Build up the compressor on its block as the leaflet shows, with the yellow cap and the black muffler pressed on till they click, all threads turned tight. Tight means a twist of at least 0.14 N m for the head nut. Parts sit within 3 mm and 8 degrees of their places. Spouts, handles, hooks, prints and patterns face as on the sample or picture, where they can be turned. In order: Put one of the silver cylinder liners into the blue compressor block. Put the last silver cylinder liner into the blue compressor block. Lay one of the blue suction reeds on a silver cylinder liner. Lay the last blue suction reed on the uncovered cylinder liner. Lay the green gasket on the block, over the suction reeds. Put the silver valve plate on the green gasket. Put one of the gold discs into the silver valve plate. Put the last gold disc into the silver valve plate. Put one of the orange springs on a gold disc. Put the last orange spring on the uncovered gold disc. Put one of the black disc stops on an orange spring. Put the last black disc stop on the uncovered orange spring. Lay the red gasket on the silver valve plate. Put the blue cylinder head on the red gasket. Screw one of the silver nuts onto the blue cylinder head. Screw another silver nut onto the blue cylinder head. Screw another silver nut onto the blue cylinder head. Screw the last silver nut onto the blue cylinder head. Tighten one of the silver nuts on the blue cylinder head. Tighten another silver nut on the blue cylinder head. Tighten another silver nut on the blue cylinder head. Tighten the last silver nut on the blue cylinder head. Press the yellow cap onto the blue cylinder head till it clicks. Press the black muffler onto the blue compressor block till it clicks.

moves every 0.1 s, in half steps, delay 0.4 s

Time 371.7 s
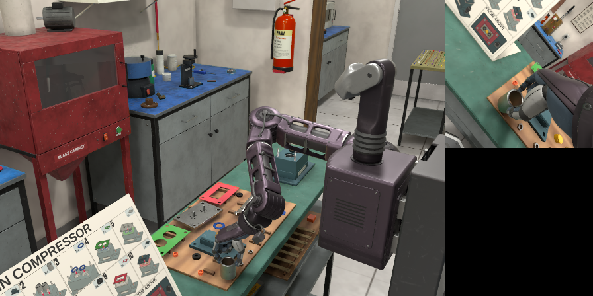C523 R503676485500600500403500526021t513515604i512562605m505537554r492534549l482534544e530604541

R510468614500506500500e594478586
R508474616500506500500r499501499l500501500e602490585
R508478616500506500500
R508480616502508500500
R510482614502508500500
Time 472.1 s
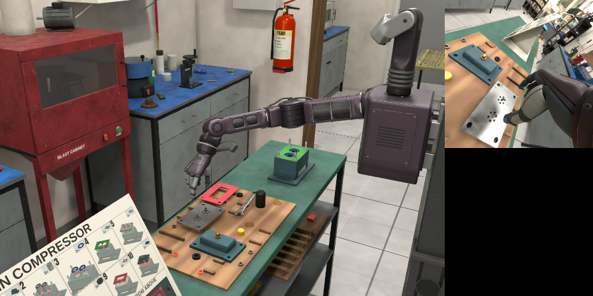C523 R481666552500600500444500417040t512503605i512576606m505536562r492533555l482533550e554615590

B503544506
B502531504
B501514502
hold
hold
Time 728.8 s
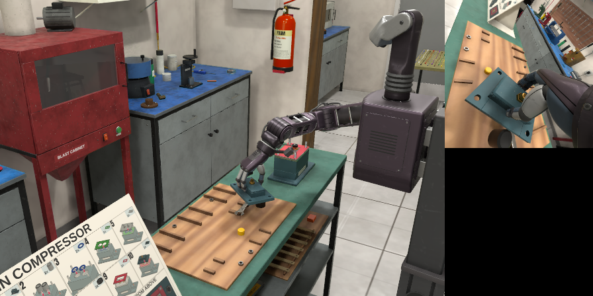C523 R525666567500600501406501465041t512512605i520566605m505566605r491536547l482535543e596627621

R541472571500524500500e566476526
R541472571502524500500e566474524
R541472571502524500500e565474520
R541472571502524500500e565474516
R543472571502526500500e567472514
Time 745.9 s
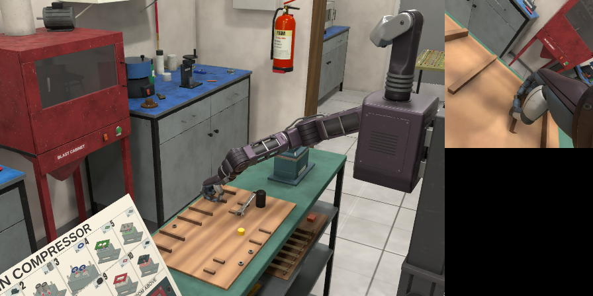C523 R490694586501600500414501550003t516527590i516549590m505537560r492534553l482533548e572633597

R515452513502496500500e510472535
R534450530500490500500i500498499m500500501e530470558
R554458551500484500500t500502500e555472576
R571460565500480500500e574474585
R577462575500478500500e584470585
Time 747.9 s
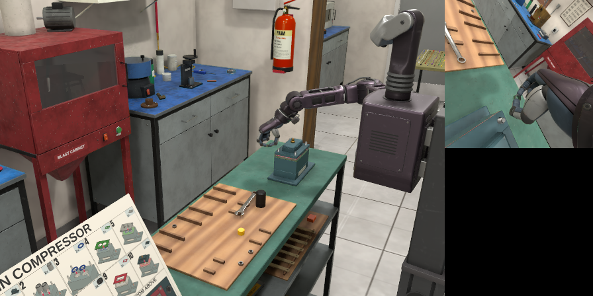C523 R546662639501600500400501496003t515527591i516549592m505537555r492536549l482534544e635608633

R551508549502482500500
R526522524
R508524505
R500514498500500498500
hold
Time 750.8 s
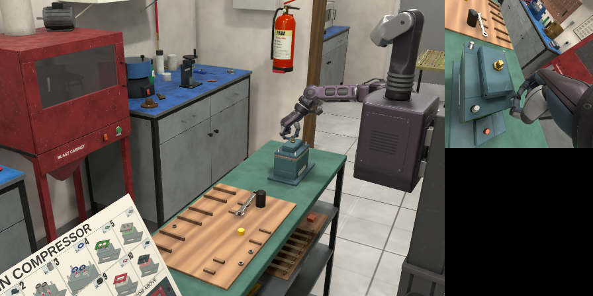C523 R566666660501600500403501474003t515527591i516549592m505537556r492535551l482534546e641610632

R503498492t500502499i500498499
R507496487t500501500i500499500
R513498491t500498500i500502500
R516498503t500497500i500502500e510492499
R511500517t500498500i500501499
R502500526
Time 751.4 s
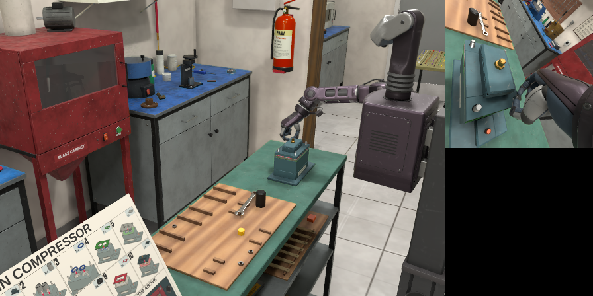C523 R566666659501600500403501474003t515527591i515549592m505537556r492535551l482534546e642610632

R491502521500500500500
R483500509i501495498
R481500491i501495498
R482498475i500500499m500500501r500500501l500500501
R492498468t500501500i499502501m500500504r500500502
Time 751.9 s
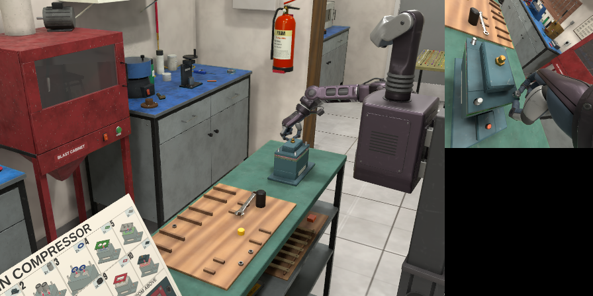C523 R567667662501600500403501474008t515525591i515554592m505537557r492535551l482534546e641610633

R504498470i499503501l500500501
R510500473r500500502l500500501
R515498483t503503498l500500501
R518498503l500500501
R517500519t500501500m500500501r500500501l500500501
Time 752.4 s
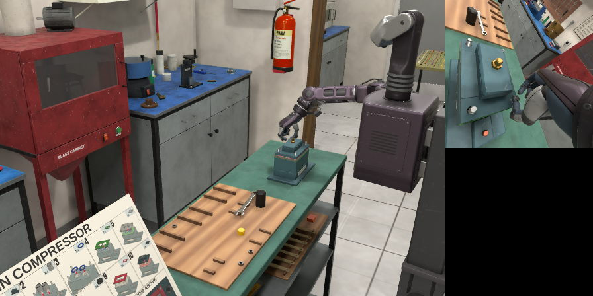C523 R565667659501600500403501474008t513523592i515552591m505536560r492535552l482534547e641610633

R508500528l500499502
R498500528m500500502r500500501l500500501
R488500523m500500501l500500501
R483500509i500496499r500499501
R481498489
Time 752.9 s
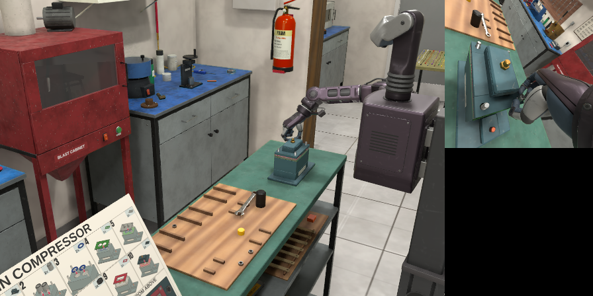C523 R568667659501600500404501473007t515526590i515556592m505536561r492535554l482533549e643610632

R482498475i500499500
R492498468
R502498468
R512500473
R515498483t503504498
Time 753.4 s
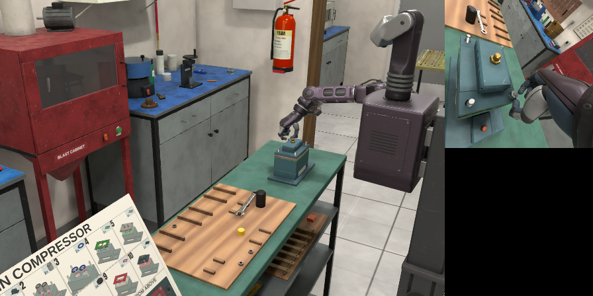C523 R564667661501600500403501474007t514525591i515553592m505536562r492534555l482533549e639611633

R518500503
R517500519t500501500
R508500528
R496498526t499499500
R488500523i500498499e474498504
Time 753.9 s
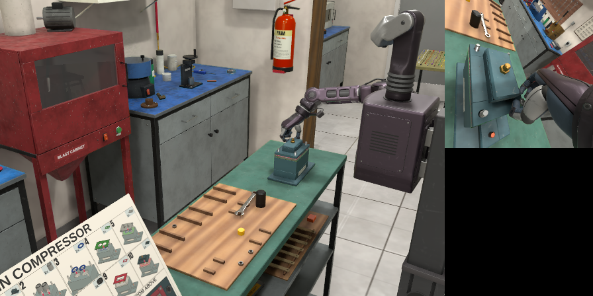C523 R567667657501600501404501474005t515526590i515553592m505536562r492534555l482533549e644610632

R483500511i500497499
R481498491i500498499
R482498475
R492498468
R504498468
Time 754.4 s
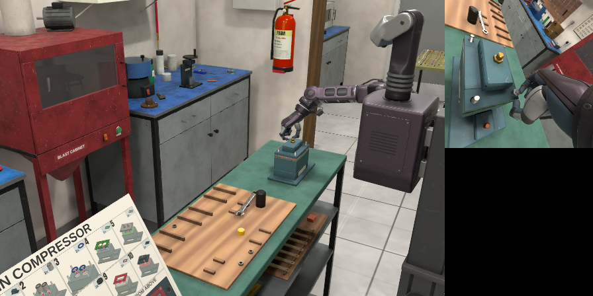C523 R566667663501600500404501474006t514526590i515554592m505536562r492534555l482533549e639610633

R512500471t504502499
R515498481t505503499
R516498501
R517500519t501501500
R510500527t499500500
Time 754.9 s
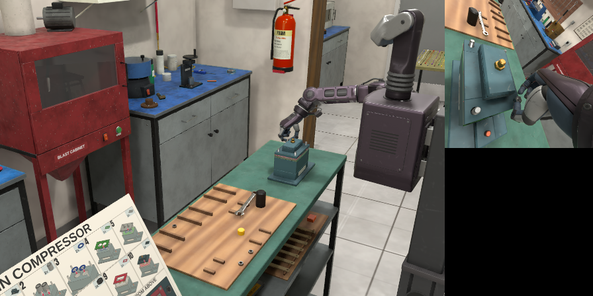C523 R566667658501600500403501474008t513524591i515553591m505536562r492534555l482533549e642609632

R498500528
R488502523
R483500509
R481498489
R482498475
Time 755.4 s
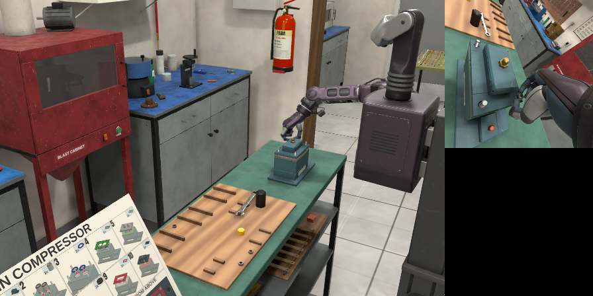C523 R567667661501600500404501474007t515526590i514556592m505536562r492534555l482533549e642610632

R492498468
R502498468
R512498471t503502499
R515498481t504503499
R518500503
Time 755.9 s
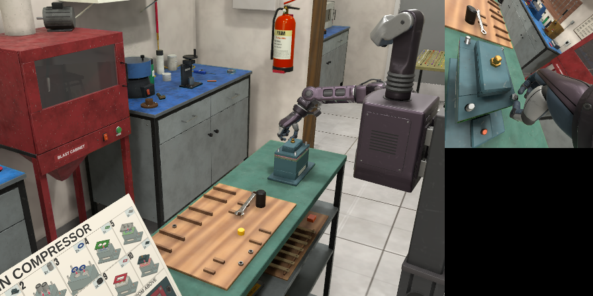C523 R564667660501600501403501474008t512524591i515553591m505536562r492534555l482533549e640610633

R517500519t501501500
R508500528t499500500
R498500528t499499500
R488500523
R483500509
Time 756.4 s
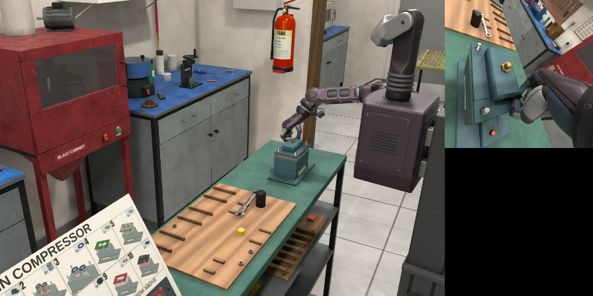C523 R568667658501600500404501474006t515526590i515553591m505536562r492534555l482533549e644610632

R481498489
R482498475
R492498468e512488499
R502498468e518490499
R512498471t503502499
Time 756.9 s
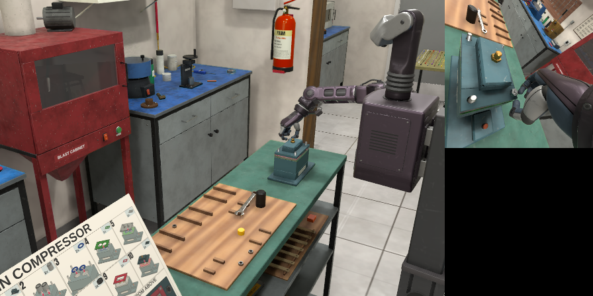C523 R565667662501600500403501474006t514526590i515553591m505536562r492534555l482533549e639611633

R515498483t504503499
R516498503
R515500519t500501500
R510502527
R498500528
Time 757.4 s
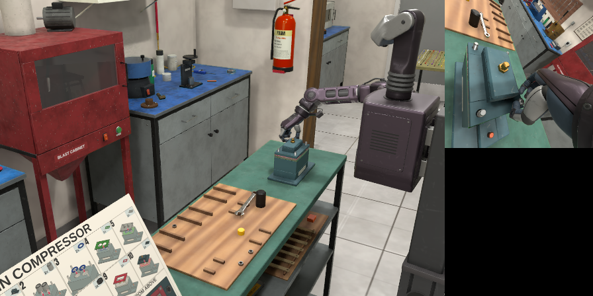C523 R566667657501600501403501474007t514525590i515553591m505536562r492534555l482533549e643609632

R490502523
R483500509t500499500
R481498489
R482498475
R492498468
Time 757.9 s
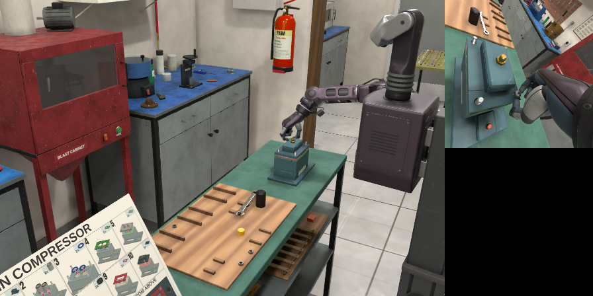C523 R567667662501600500404501474006t515526590i515554592m505536562r492534555l482533549e640610633

R502500468
R512500471t503503499
R517498481
R518498503t502504498
R515500519t500501500
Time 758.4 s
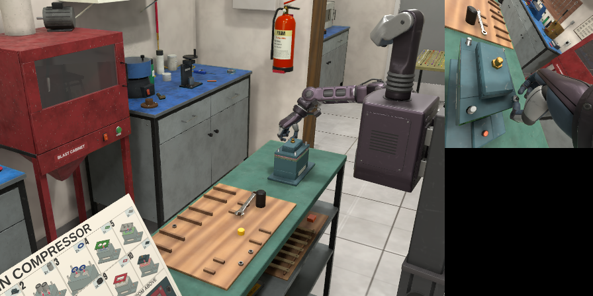C523 R565667660501600501403501474009t512523591i515553591m505536562r492534555l482533549e640610633

R508500528
R498500528
R490500523
R483500511
R486498501
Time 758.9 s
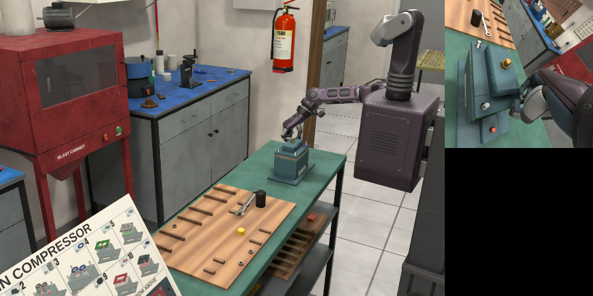C523 R568667659501600500404501473007t515526590i515555592m505536562r492534555l482533549e643610632

hold
hold
hold
hold
R495498486
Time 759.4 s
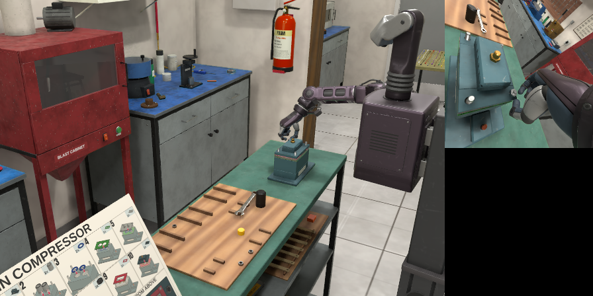C523 R565667663501600500403501474006t515526591i515553591m505536562r492534555l482533549e639611633

R488498477
R494500468
R502500468e518490499
R512500471
R515498483t504503498
R518498503t502503498
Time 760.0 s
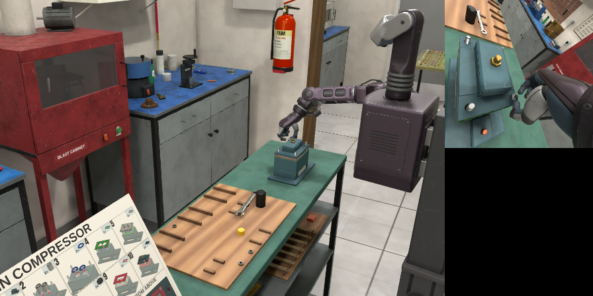C523 R564667660501600501403501474008t512524591i515553591m505536562r492534555l482533549e640611633

R515500519t501501499
R508500528t499500500
R498500528t499499501
R490500523
R483500511
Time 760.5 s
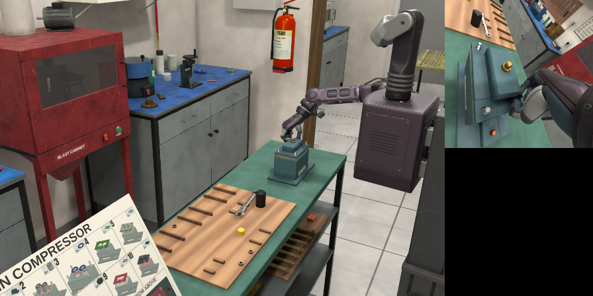C523 R567667658501600500403501474006t515526590i515553591m505536562r492534555l482533549e644609632

R479498491
R482498475
R492498468
R504498468
R510498473t503502499
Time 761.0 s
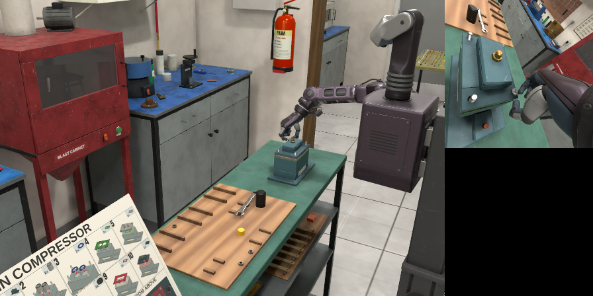C523 R565668662501600500403501474006t515526591i515553591m505536562r492534555l482533549e639610633

R515498481
R518498503t502503498
R517500519t501501499
R510500527t500501500
R498500528t500500501
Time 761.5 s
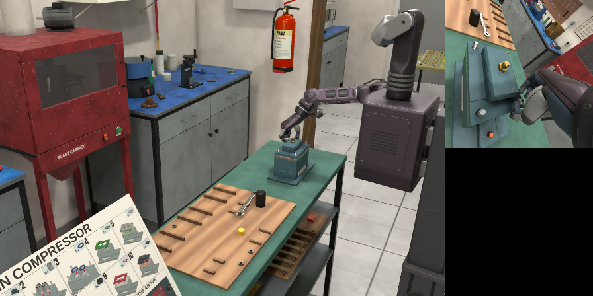C523 R566667657501600501403501474007t514525591i515553591m505536562r492534555l482533549e643610632

R488502523
R483500509
R481498489
R482496475
R492498468
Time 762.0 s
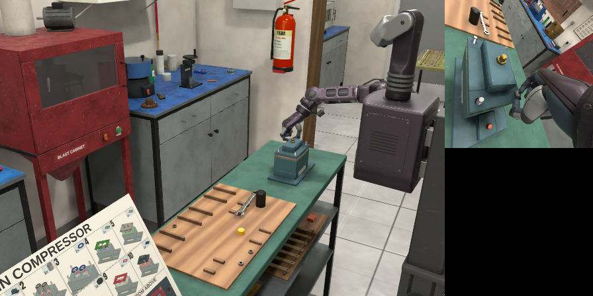C523 R567668662501600500404501474006t515526591i515554592m505536562r492534555l482533549e640610632

R502498468
R512500473
R515498483t503504498
R518498503
R517500519t500501499
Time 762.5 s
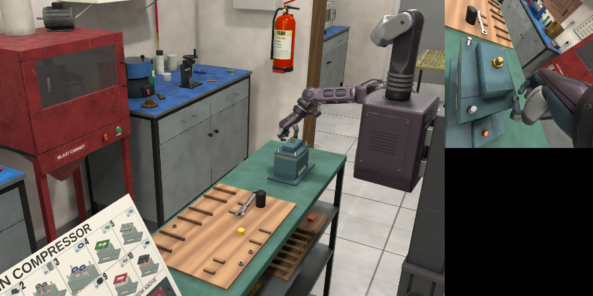C523 R565668660501600501403501474009t512523592i515553591m505536562r492534555l482533549e640610633

R510500527
R498500528t499499500e476498506
R488500523
R483500511
R481498489
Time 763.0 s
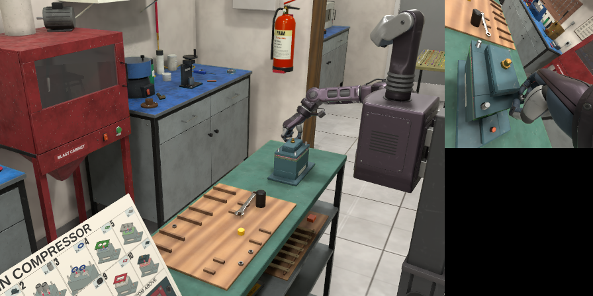C523 R568667659501600500404501473007t515527590i514556592m505536562r492534555l482533549e643610632

R482498475
R492498468
R502498468
R510500471t504502499
R515500481t504502499
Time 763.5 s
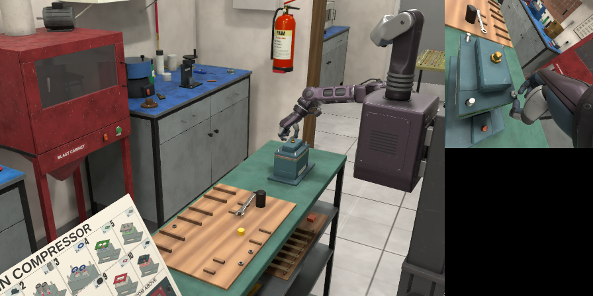C523 R564668661501600501403501474007t513525590i515553591m505536562r492534555l482533549e639610633

R518500503t503503499
R517498519t501501500
R508500528t499500500
R498500528
R488500523
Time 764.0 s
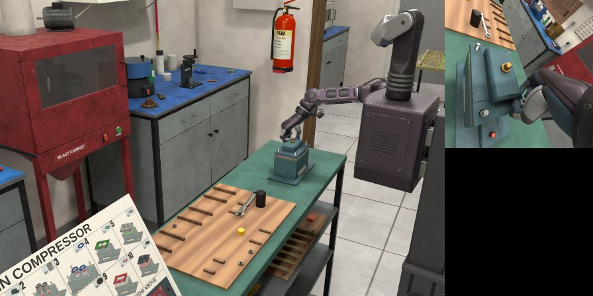C523 R567668657501600501404501474006t515526590i515553591m505536562r492534555l482533549e643609632

R483500509
R481498489
R482498475
R492498470
R502498468
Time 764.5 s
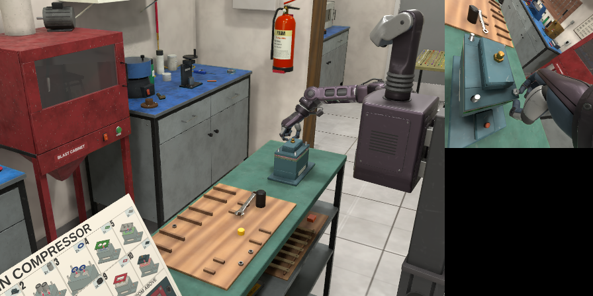C523 R566668663501600500404501474006t515526590i515553591m505536562r492534555l482533549e639610633

R510500471t504502499
R515498481t504503499
R518498503t503503499
R517500519t501501500
R508500528t499500500
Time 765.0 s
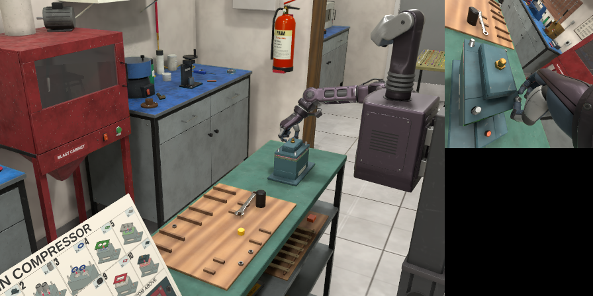C523 R566668658501600500403501474008t513524591i515553591m505536562r492534555l482533549e642610632

R498500528t499499500
R490502523
R483502509
R479498489
R482496475
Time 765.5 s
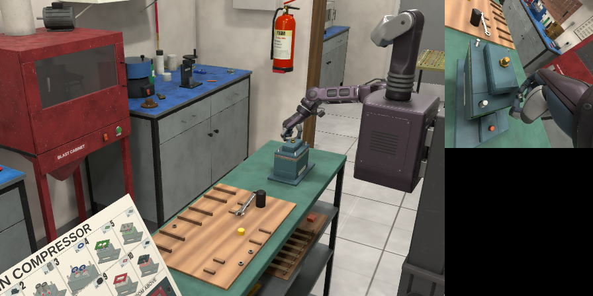C523 R567667661501600500404501474007t515526590i514556592m505536562r492534555l482533549e642610632

R492498468
R502498468e518490499
R510500471
R515498483t503503499
R518500503t502503499
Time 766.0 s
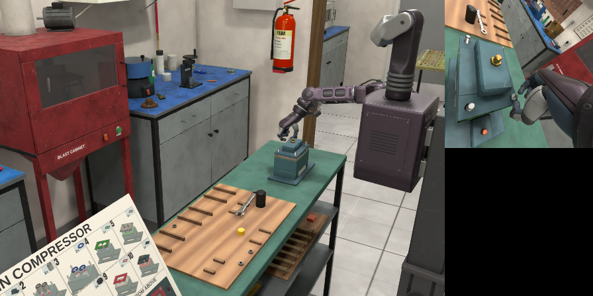C523 R564667660501600501403501474008t512524591i515553591m505536562r492534555l482533549e640610633

R517500519t500501500
R510500527
R498498528t499499500
R490500523
R483500509
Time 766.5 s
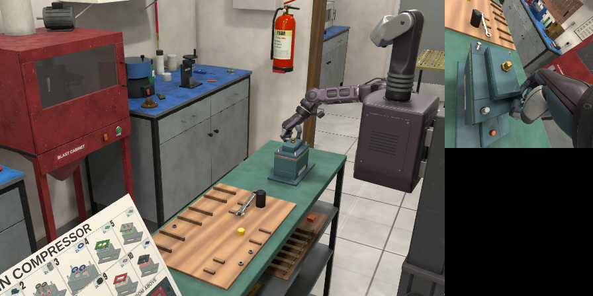C523 R568668658501600500404501474006t515527590i515553591m505536562r492534555l482533549e643609632

R479498489
R480498475
R492498468
R502498470t501500500i500501500
R507500483
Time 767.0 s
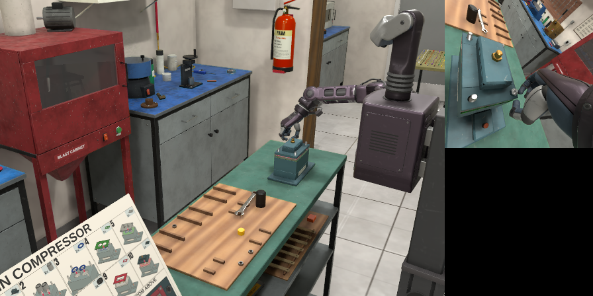C523 R566668663501600500403501474006t514526590i515553591m505536562r492534555l482533549e639610633

R508502501t503501499
R507502510i500501500
hold
hold
hold
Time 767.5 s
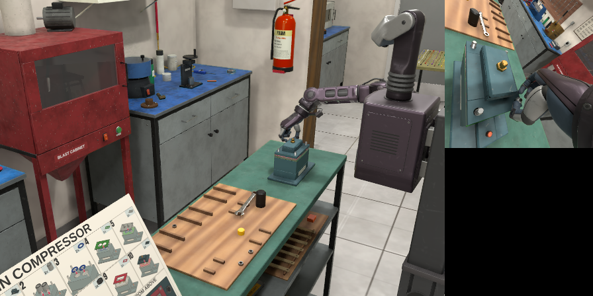C523 R566667659501600500403501474008t514524591i515554591m505536562r492534555l482533549e641610633

Rt499500500
R500484496
R500462496
R493446478500498500500t499497500i499503500
R484444447500494500500t500497500
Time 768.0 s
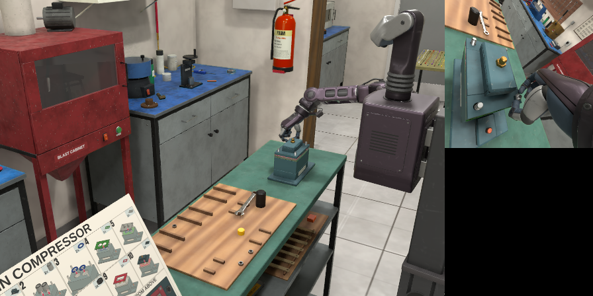C523 R566668660501600500403501474008t515525590i515554591m505536562r492534555l482533549e641610632

R474454416500492500500e516478499
R469468394500490500500i500501500e510484499
R464486386500488500500e500494500
R464504384498488500500e486498503
R464518382498488500500e478506503
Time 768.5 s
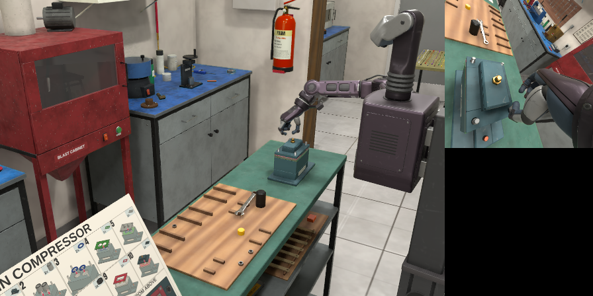C523 R563657651501600501404501471012t514522590i514557592m505536562r492534555l482533549e644606632

R464524384500488500500e468510504
R464524384500488500500
R464524384500488500500
R464524384498488500500
R466524384498490500500
